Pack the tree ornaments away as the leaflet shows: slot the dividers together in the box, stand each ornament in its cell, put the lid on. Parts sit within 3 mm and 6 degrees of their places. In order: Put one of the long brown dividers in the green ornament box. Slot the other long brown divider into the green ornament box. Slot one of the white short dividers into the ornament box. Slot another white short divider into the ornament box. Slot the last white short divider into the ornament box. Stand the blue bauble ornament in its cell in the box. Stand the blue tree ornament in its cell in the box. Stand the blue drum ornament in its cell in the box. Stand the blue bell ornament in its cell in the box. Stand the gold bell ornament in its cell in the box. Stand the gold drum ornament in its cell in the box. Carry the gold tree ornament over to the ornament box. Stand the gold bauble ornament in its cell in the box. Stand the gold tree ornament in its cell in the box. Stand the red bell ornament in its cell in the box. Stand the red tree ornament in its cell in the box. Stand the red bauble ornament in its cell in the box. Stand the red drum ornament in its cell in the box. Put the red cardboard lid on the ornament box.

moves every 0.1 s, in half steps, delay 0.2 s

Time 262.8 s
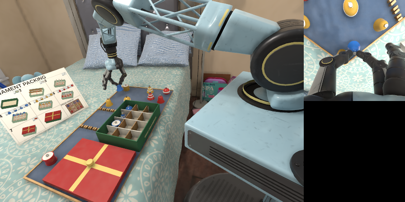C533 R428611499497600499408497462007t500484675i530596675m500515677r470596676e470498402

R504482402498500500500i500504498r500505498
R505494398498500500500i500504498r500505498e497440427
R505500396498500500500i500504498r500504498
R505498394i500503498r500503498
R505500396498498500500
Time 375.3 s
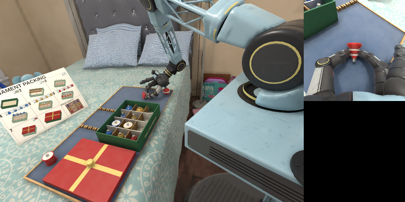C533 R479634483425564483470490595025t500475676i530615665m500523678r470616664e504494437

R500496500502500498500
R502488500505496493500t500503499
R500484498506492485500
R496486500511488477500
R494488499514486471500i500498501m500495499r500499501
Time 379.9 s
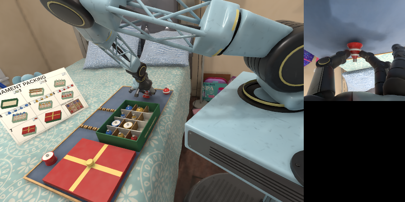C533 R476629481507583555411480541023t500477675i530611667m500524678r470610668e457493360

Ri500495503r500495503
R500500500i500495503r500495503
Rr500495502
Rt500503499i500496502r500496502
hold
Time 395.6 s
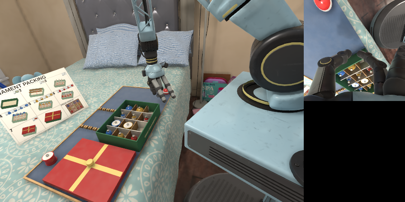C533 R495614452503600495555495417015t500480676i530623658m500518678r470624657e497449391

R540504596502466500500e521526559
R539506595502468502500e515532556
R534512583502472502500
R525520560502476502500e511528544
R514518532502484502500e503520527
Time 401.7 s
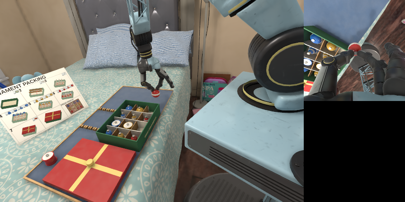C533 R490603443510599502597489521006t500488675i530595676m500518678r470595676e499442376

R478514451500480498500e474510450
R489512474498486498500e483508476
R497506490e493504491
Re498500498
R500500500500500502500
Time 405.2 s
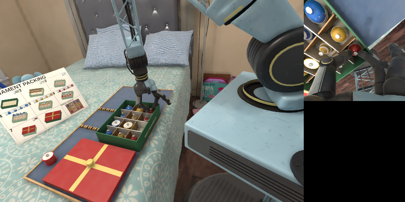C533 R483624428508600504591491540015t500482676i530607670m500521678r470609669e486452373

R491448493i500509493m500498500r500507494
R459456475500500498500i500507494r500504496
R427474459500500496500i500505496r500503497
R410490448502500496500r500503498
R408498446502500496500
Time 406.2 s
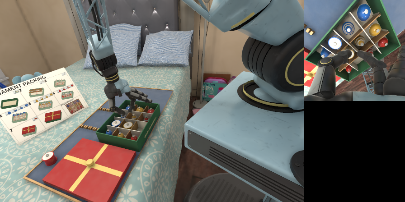C533 R452613411512599505591487539014t500480676i530624657m500518678r470625657e478454344

R408500446500500498500
R408502446500500498500
R408502446500500498500
R408500448
R408500448500500498500
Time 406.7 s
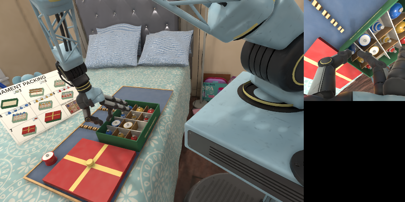C533 R427613396515599506591484539014t500480676i530624657m500518678r470625657e471464329

R410502448
R408502448500500498500e475560459
R408500448e475566457
R408502444500500498500e477560473
R408500448
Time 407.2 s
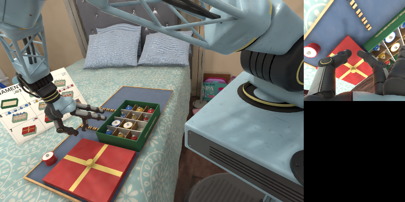C533 R401613382518598507590481538014t500480676i530624657m500518678r470625657e464478319

R409502450500500500500
R410506448500500500500
R413510451500500500500
R430518461500500500500
R453522474500500500500
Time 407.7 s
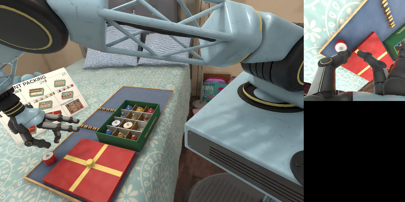C533 R376614367520598508590479538014t500480676i530624657m500518678r470625657e457496316

R479514489
hold
R502498500
hold
R500506500
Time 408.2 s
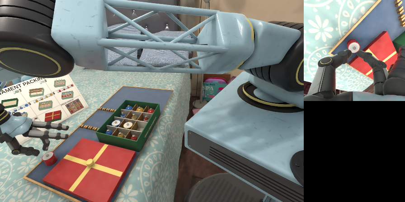C533 R368617363520598509590478538014t500480676i530624657m500518678r470625657e453507318

R502520502
R502532502
R502536500
R502528500
hold
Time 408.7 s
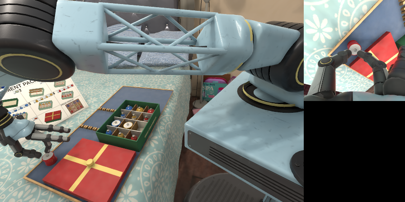C533 R368622363520598508590478538014t500480676i530624657m500518678r470625657e453509318

R502506500
hold
Rt500498501
Rt500501501
Rt500503501
Rt500504501
Rt500504500
Rt500505500
Rt500505500
Rt500505500
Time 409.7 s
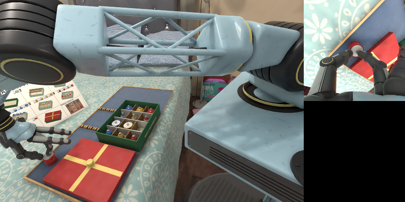C533 R368624362520598508590479538011t500484676i530624657m500519679r470625657e453510318

Rt500504500
Rt500503498i500499501m500492497r500499501
Rt500508496i500493506m500483494r500495504
Rt500512493m500477490r500492507
Rt500513494i500492506r500492506
Ri500492506r500492506
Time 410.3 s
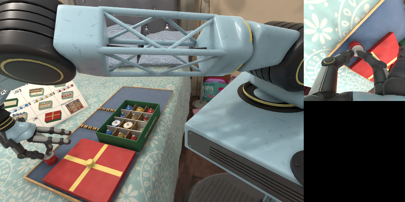C533 R368624362520598508590479538007t500488676i530623659m500518678r470623659e453510318

Ri500492506r500492506
Ri500492505r500492505
Ri500492505r500492505
Ri500492505r500493505
Ri500492505r500492504
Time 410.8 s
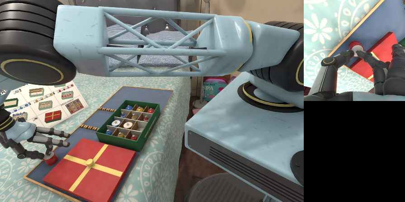C533 R368624363520598508590478538007t500488675i530610668m500518678r470610668e453511318

Ri500492504r500496502
R502504502r500499500
R502502502i500496501r500497501
R502498502i500497501
R502496502
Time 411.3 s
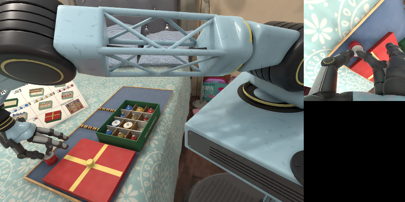C533 R368624363520598508590478538007t500488675i530597675m500518678r470602673e452511318

R502496500r500496502
hold
hold
hold
R500482500
R500464500
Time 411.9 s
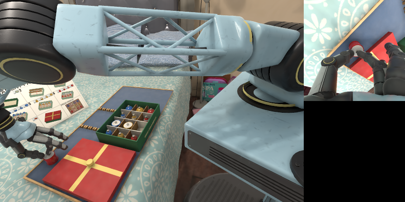C533 R368624363520598508590478538007t500488676i530595676m500518678r470595676e453510318

R500440500
R504426502
R519420506500502500500
R540426515500504500500
R566454522
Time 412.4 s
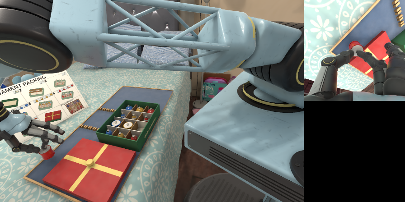C533 R368612363520598508590479538007t500488676i530595676m500518678r470595676e455503317

R587484527500502498500
R597498532500504498500
R597498532500504500500
R599498534
R599498532500502498500
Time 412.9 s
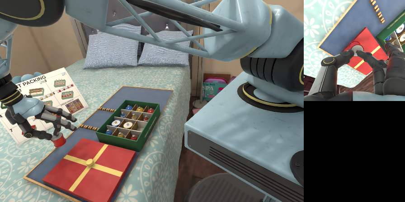C533 R387602369519598507591479535007t500488676i530595676m500518678r470595676e463484312

R597498532500504498500
R597498532
R597500532500502500500
R597500532502504500500
R597498532502504498500
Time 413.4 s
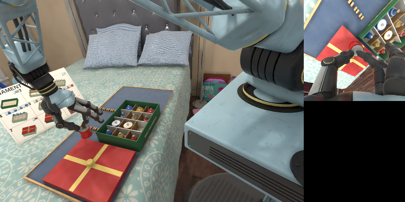C533 R413602377519598506592480533007t500488676i530595676m500518678r470595676e472469311

R597498532500502498500
R597498532500502498500
R597498532500504498500
R597500532
R595500532500502500500
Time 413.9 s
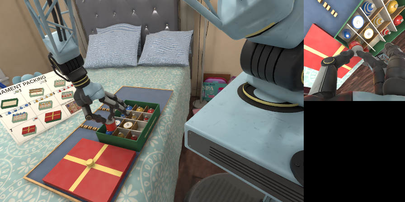C533 R440602386518598506593481530007t500488676i530595676m500518678r470595676e480457314

R587504529500504500500
R573508525
R554512519
R535514510
R518508504
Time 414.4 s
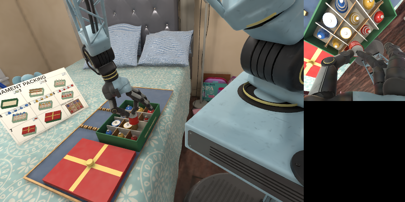C533 R464603394518598505594481528007t500488676i530595676m500518678r470595676e485449322

hold
hold
hold
R500522500500502502500
R500544498500502504500
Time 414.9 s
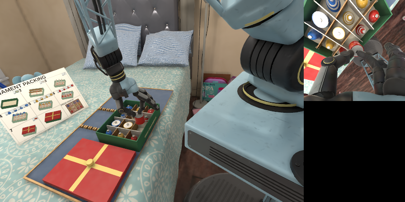C533 R469605395519598505594481528007t500488676i530595676m500518678r470595676e485448324

R500560500
R500562500
R500552500500500502500
R500536498
R500522500
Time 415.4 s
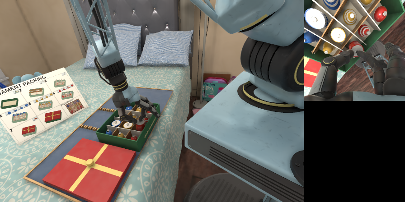C533 R469617395517598505595482527007t500488676i530595676m500518678r470595676e479455329

R500514500
R500508500
hold
hold
Rt500513494
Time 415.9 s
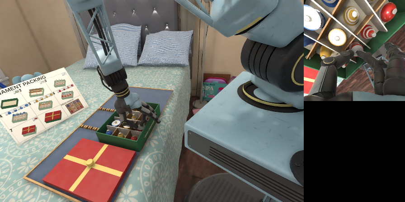C533 R469623395517598505595483527007t500488676i530595676m500518678r470595676e476458332

Rt500508496i500507497m500483494r500508496
Rt500499499i500517491m500493498r500517491
Rt500493500i500522487m500499500r500527482
Rt500493500m500501500
Rt500494500i500514489m500503500
Rt500497500r500506495
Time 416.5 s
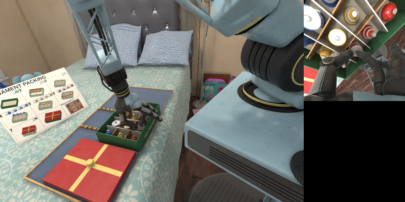C533 R469623395517599505595483527007t500485676i530610668m500516678r470612667e476458332

R500498500
Rr500501499
R502496500
R500494500
R500480500
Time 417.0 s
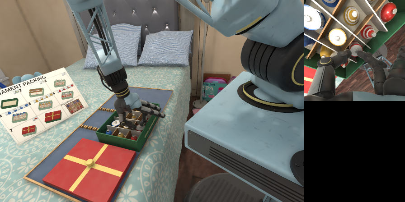C533 R469623395517599505595483527015t500480676i530624657m500518678r470625657e476458332

R498464498
R493442493
R489432491
R487442490
R489460493
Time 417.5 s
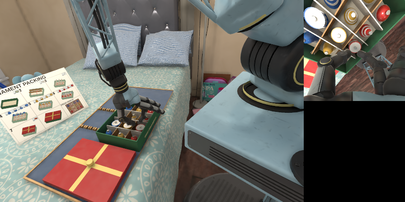C533 R468615394516599505595483527015t500480676i530624657m500518678r470624657e480453328

R495480495
R498494498
hold
hold
R486502484502498502500t500497500m500502500
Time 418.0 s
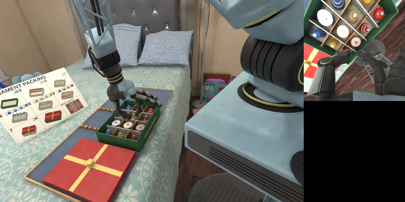C533 R466606392516599505595483527015t500480676i530624657m500518678r470624657e486448323

R468506466504496502500t500494500m500506500
R450510449506494503500t500491500m500509500
R437512440505494505500t500490500m500510500
R432512435505494507500t500493500
R434512433505492507500
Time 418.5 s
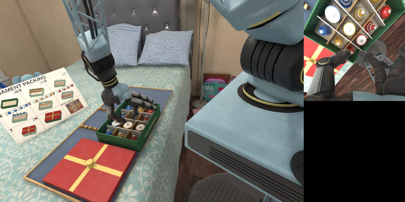C533 R459607386515599508594484529025t500475676i530624657m500524678r470624657e486450317

R433514435505492507500
R433514435505494507500
R431512435505494507500
R431514435505492507500
R435522438505492507500
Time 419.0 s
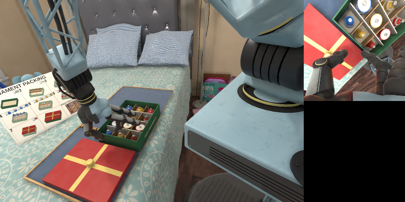C533 R441610369509599513593487534039t500468676i530624657m500530678r470624657e485456302

R441530442505494507500
R455534454505494507500
R471532470
R488520486501498504500
R496506498500498502500
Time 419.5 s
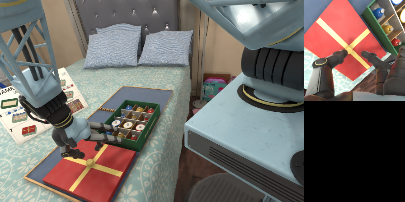C533 R424617353503598519591489539039t500468676i530624657m500530678r470624657e484466289

hold
hold
hold
hold
R500518502
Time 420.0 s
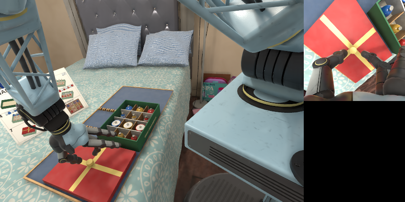C533 R422619351502598520591490540039t500468676i530624657m500530678r470624657e483468288

R500534502
R500540502
R500532500
R500518500
hold
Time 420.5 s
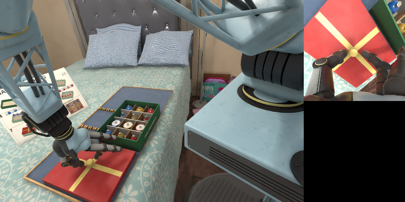C533 R422626351502598520591490540039t500468676i530624657m500530678r470624657e480471289

hold
Rt500501500m500499500
Rt500504500m500496500
hold
Rt500504500m500496500
Rt500504500m500496500
Rt500504500m500496500
Rt500504500m500496500
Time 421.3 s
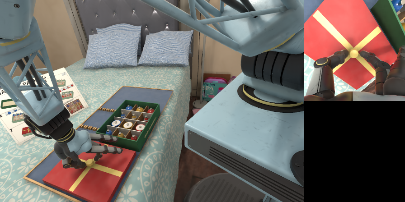C533 R422628351502598520591490540031t500472675i530624657m500527678r470624657e479473289

Rt500499500m500496500
Rm500496500
Rt500499500m500501500
Rt500508498i500497502m500490497r500497503
Rt500516495i500493506m500479491r500493506
Rt500520492i500492506m500471487r500493506
Rt500519493i500492506r500492506
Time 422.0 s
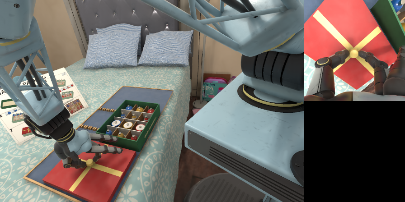C533 R422628351502598520591490540023t500474675i530623658m500521678r470624657e479473289

Rt500519493i500492506r500492506
Ri500492505r500492506
Ri500492505r500492505
Ri500492505m500472487r500492505
Ri500492505r500492505
